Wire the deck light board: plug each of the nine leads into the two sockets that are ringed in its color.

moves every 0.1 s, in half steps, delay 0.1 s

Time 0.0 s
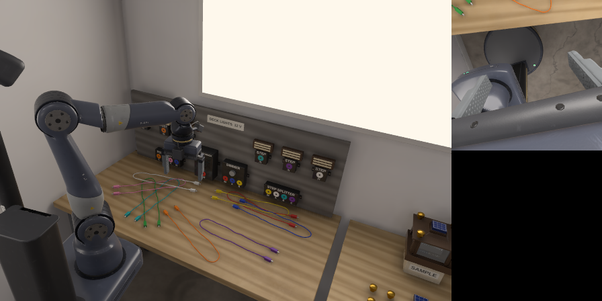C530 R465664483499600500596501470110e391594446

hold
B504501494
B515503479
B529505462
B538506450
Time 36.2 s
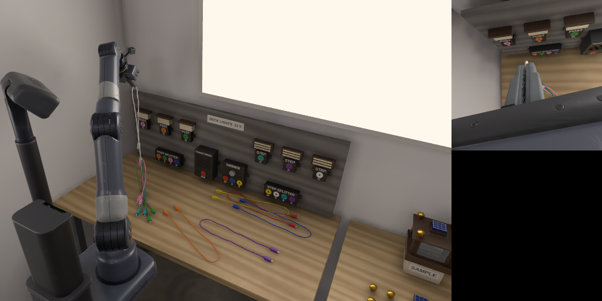C530 R399632614520577561595500469002e399632508

hold
hold
hold
hold
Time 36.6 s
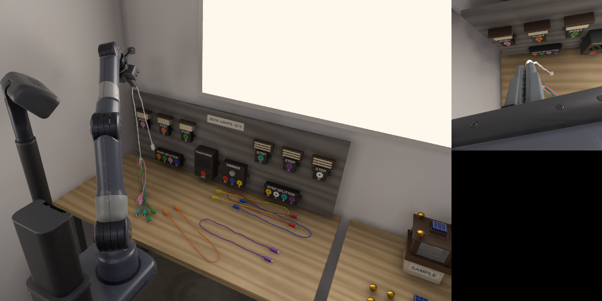C530 R399632614520577561595500469002e399632508

hold
hold
hold
hold
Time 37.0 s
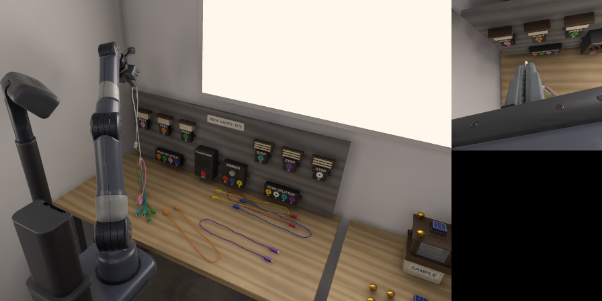C530 R399632614520577561595500469002e399632508

hold
hold
hold
hold
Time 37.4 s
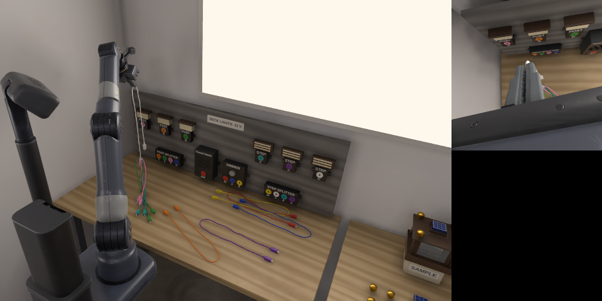C530 R399632614520577561595500469002e399632508

hold
hold
hold
hold
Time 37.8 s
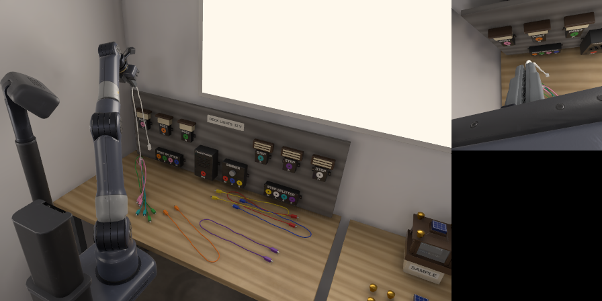C530 R399632614520577561595500469002e399632508

hold
hold
hold
hold
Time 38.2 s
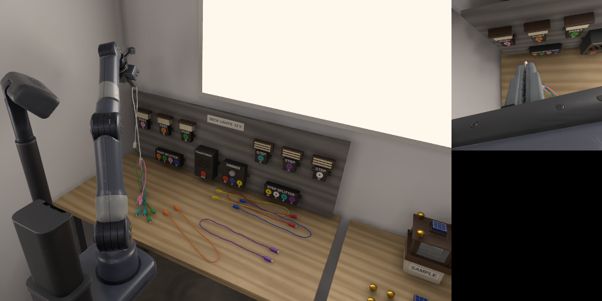C530 R399632614520577561595500469002e399632508

hold
hold
hold
hold
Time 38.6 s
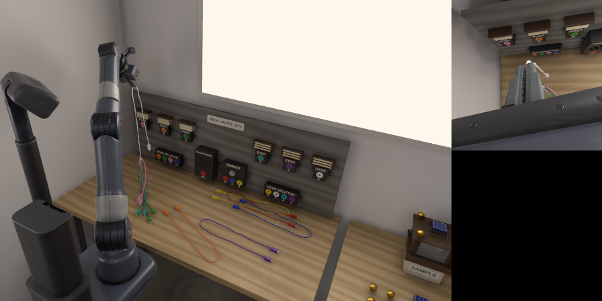C530 R399632614520577561595500469002e399632508

hold
hold
hold
hold
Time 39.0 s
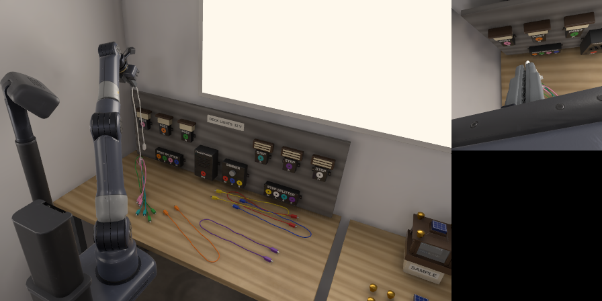C530 R399632614520577561595500469002e399632508

hold
hold
hold
hold
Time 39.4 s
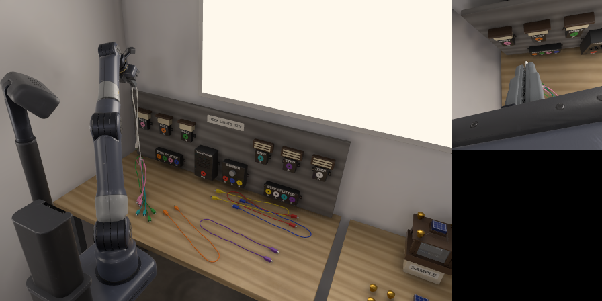C530 R399632614520577561595500469002e399632508

hold
hold
hold
hold
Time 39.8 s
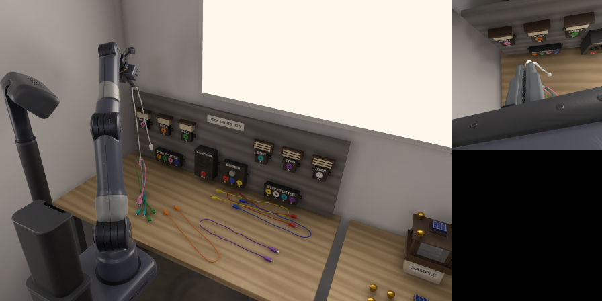C530 R399632614520577561595500469002e399632508

hold
hold
hold
hold
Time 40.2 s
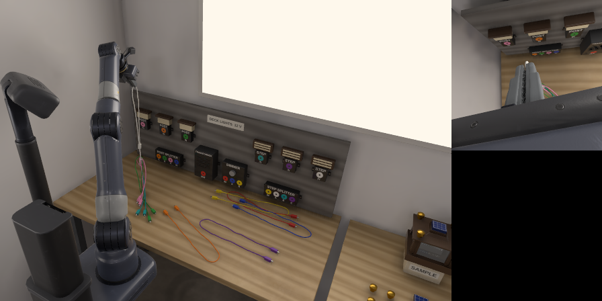C530 R399632614520577561595500469002e399632508

hold
hold
hold
hold
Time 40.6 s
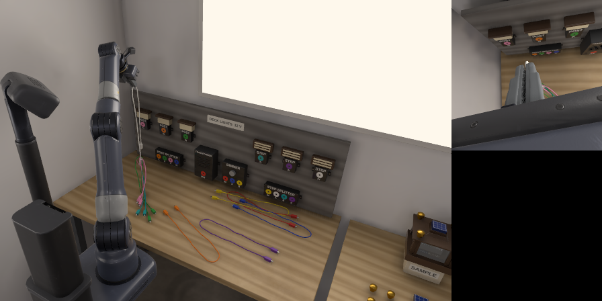C530 R399632614520577561595500469002e399632508

hold
hold
hold
hold
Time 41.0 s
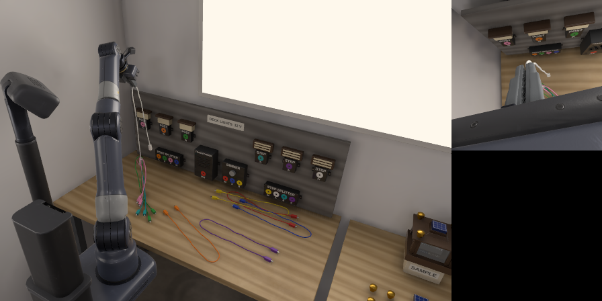C530 R399632614520577561595500469002e399632508

hold
hold
hold
hold
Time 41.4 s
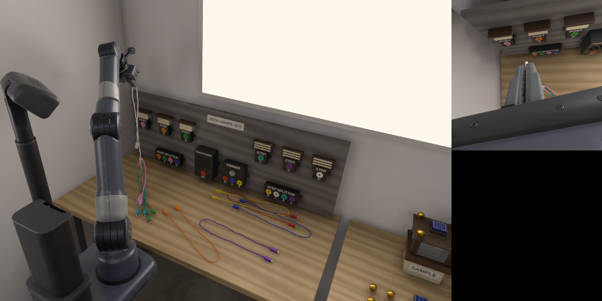C530 R399632614520577561595500469002e399632508

hold
hold
hold
hold
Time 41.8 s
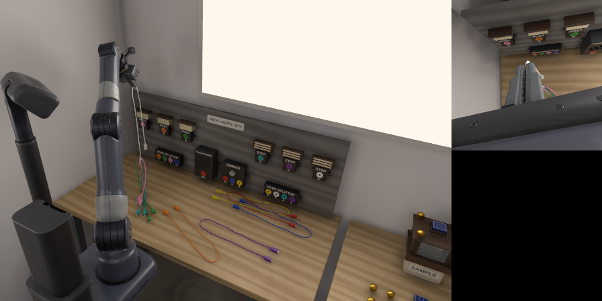C530 R399632614520577561595500469002e399632508

hold
hold
hold
hold
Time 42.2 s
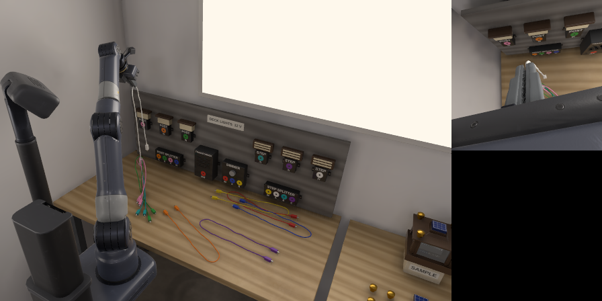C530 R399632614520577561595500469002e399632508

hold
hold
hold
hold
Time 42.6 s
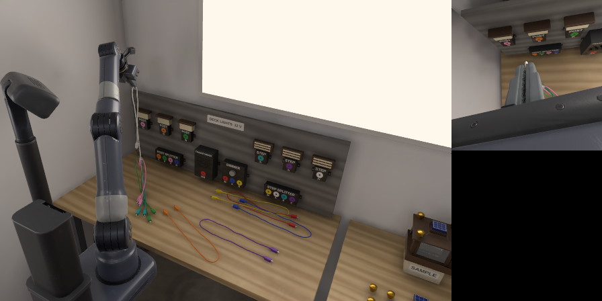C530 R399632614520577561595500469002e399632508

hold
hold
hold
hold
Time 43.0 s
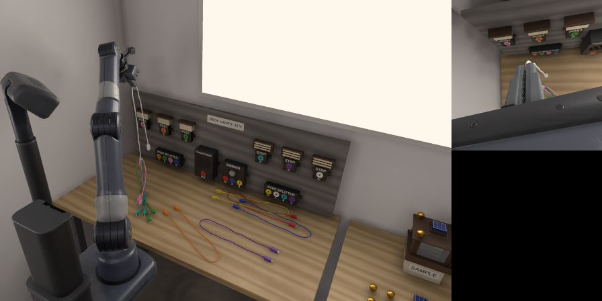C530 R399632614520577561595500469002e399632508

hold
hold
hold
hold
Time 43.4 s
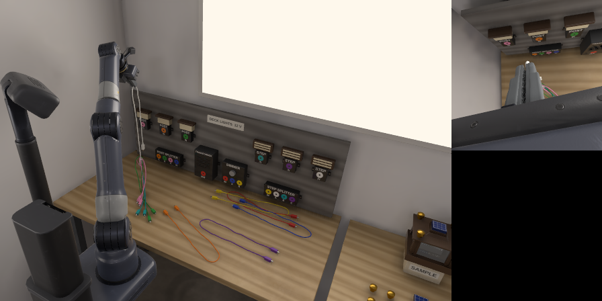C530 R399632614520577561595500469002e399632508

hold
hold
hold
hold
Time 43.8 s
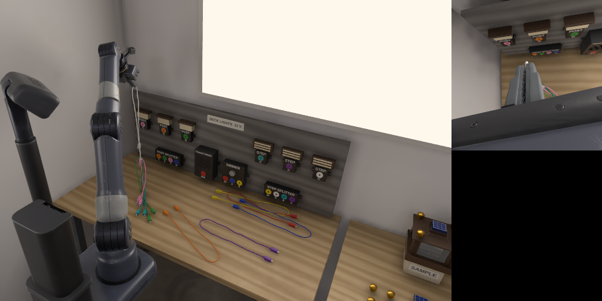C530 R399632614520577561595500469002e399632508

hold
hold
hold
hold
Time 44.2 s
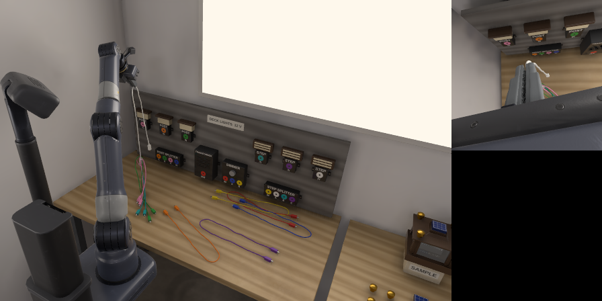C530 R399632614520577561595500469002e399632508

hold
R505518485
R508540473
R511556459
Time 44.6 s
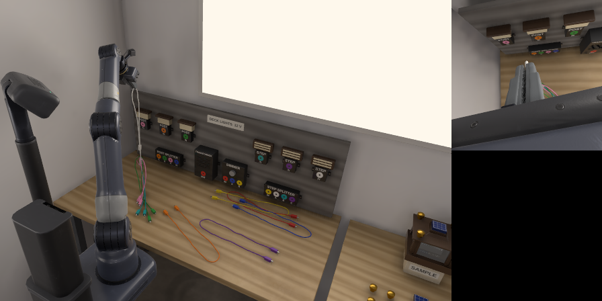C530 R400637611520576561595500469002e401629501

R512568456
R513576452
R513578452
R513576452
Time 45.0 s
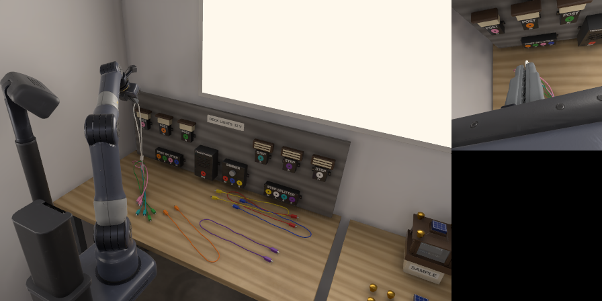C530 R402653602520576562595500469002e403625484

R512570456
R510556463
R508540475
R505520487
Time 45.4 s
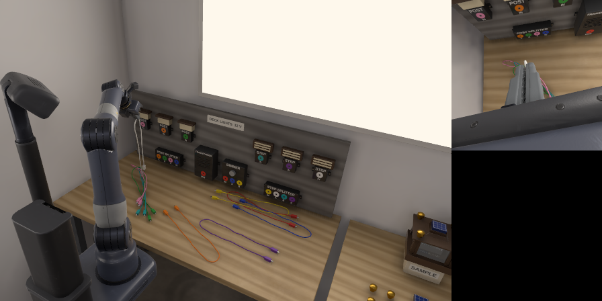C530 R404666594520576561595500469002e405623475

hold
hold
hold
hold
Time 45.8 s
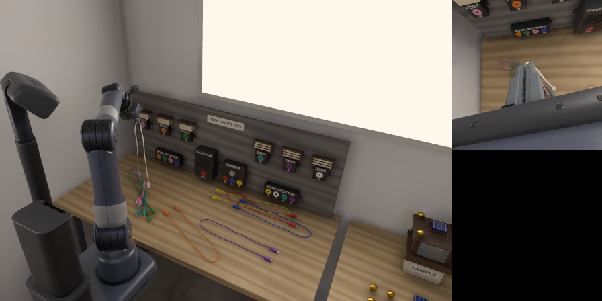C530 R404666594520577561595500469002e405623475

hold
hold
hold
hold
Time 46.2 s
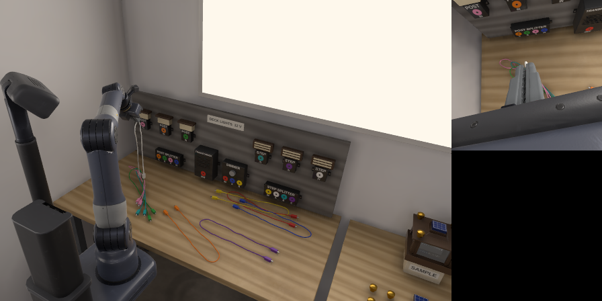C530 R404666594520577561595500469002e405623475

hold
hold
hold
hold
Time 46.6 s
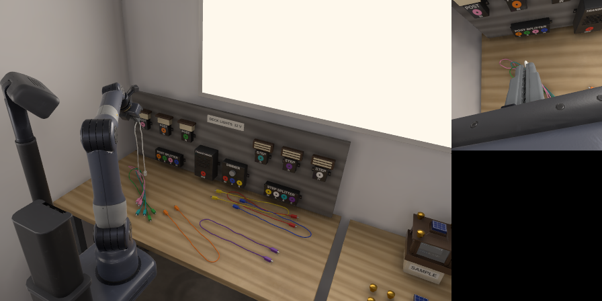C530 R404666594520577561595500469002e405623475

hold
hold
hold
hold
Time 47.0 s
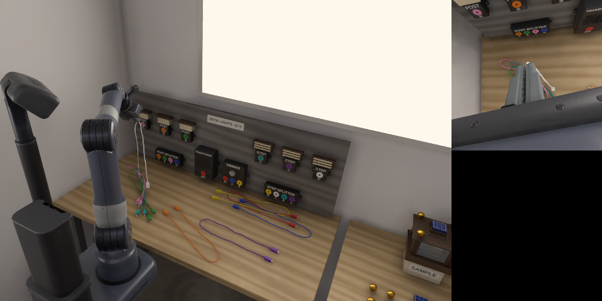C530 R404666594520577561595500469002e405623475

hold
hold
hold
hold
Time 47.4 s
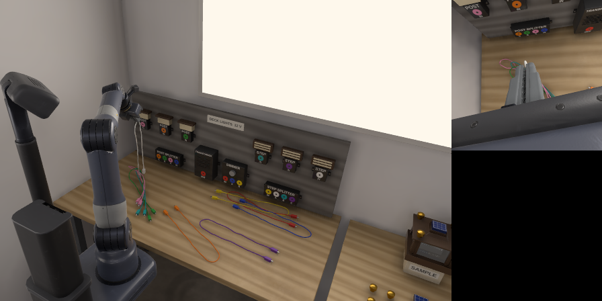C530 R404666594520577561595500469002e405623475

hold
hold
hold
hold
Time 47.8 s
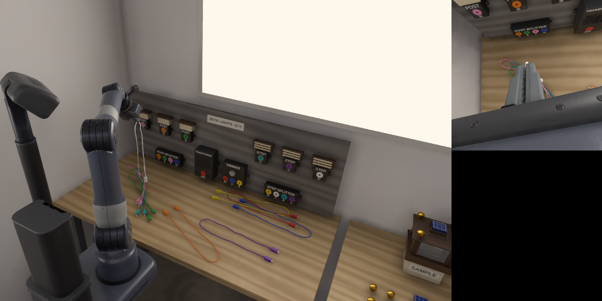C530 R404666594520577561595500469002e405623475

hold
hold
hold
hold
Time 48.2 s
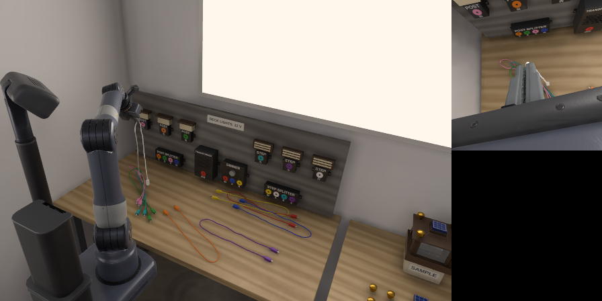C530 R404666594520577561595500469002e405623475

hold
hold
hold
hold
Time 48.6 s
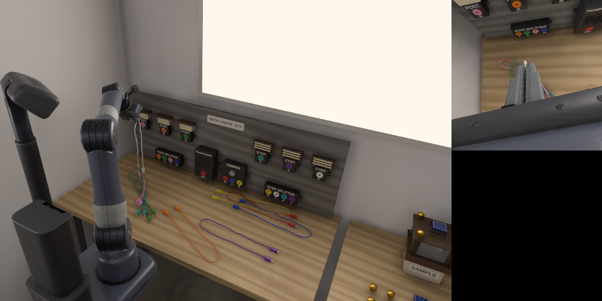C530 R404666594520577561595500469002e405623475

hold
hold
hold
hold
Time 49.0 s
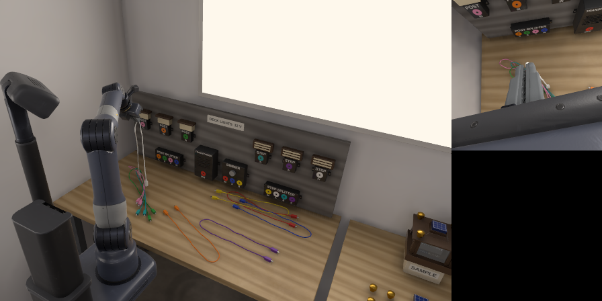C530 R404666594520577561595500469002e405623475

hold
hold
hold
hold
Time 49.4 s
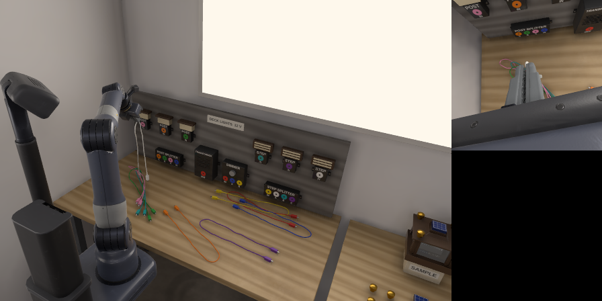C530 R404666594520577561595500469002e405623475

hold
hold
hold
hold
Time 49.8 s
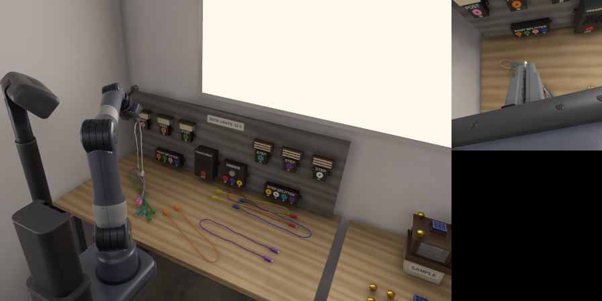C530 R404666594520577561595500469002e405623475

hold
hold
hold
hold
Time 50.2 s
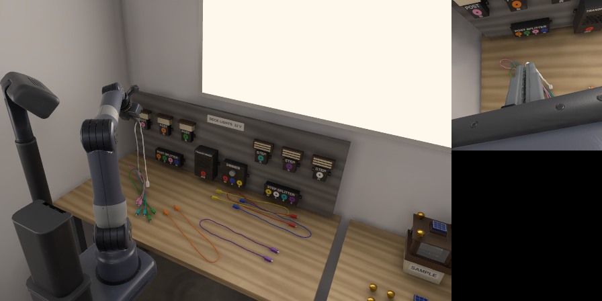C530 R404666594520577561595500469002e405623475

hold
hold
hold
hold
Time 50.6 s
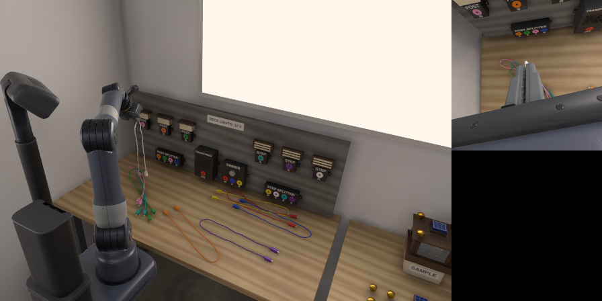C530 R404666594520577561595500469002e405623475

hold
hold
hold
hold
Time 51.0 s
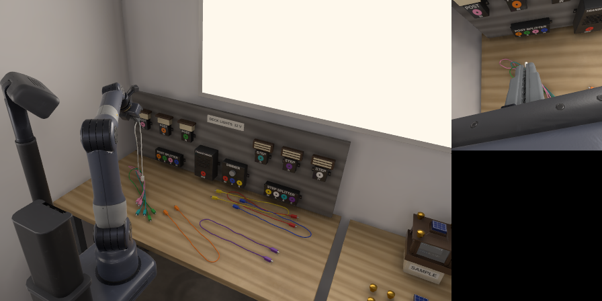C530 R404666594520577561595500469002e405623475

hold
hold
hold
hold
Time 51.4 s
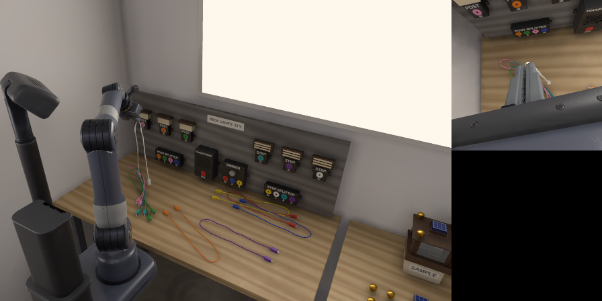C530 R404666594520577561595500469002e405623475

hold
hold
hold
hold
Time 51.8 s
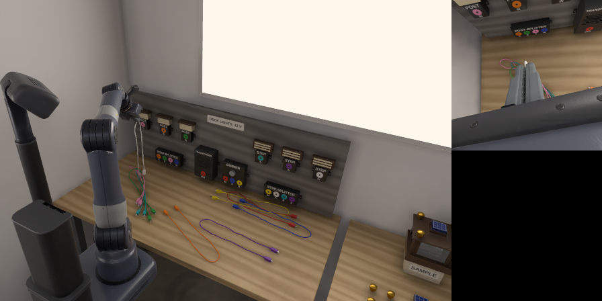C530 R404666594520577561595500469002e405623475

hold
hold
hold
hold
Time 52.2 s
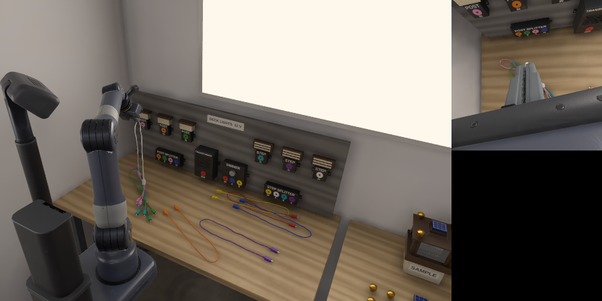C530 R404666594520577561595500469002e405623475

hold
hold
hold
hold
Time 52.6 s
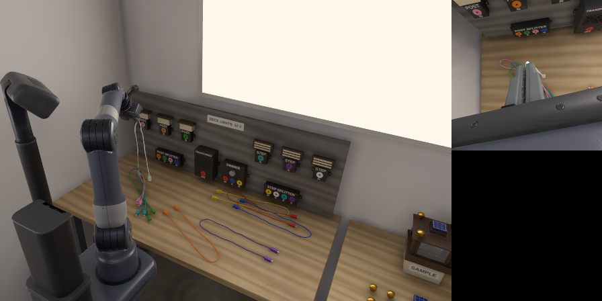C530 R404666594520577561595500469002e405623475

hold
hold
hold
hold
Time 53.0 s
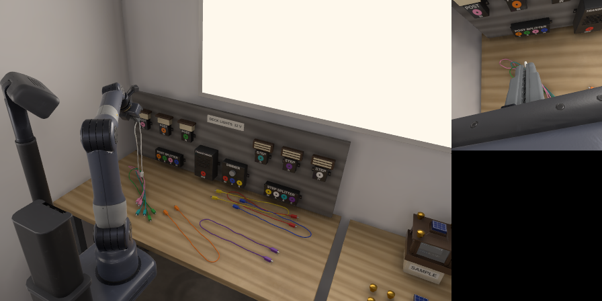C530 R404666594520577561595500469002e405623475

hold
hold
hold
hold
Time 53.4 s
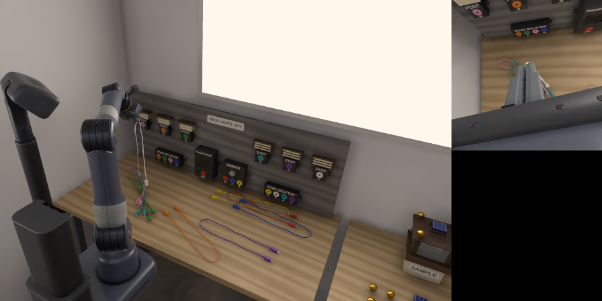C530 R404666594520577561595500469002e405623475

hold
hold
hold
hold
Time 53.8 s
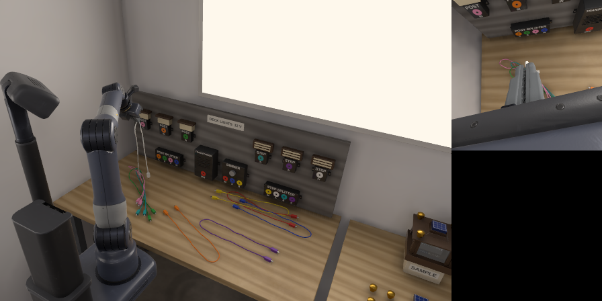C530 R404666594520577561595500469002e405623475

hold
hold
hold
hold
